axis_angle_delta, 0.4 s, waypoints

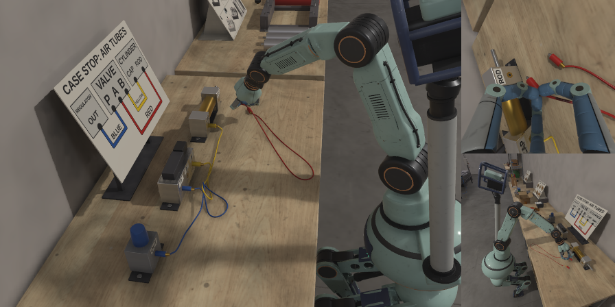R 492 -318 64, 39 -45 -80, -40 70 -59, 2, tips 0 -7 129, 10 3 133, -9 3 133. Base. Camera 224 961 856, 19 -77 -61, -98 -19 -6

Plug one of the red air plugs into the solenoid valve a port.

position: -0.1 4.2 2.9; rotation: 0.52 -0.52 -0.68 33.0; gripper: 0.0; thumb: 0.0 0.5 -0.3; index: -1.5 -0.6 -1.1; middle: 1.5 -0.6 -1.2
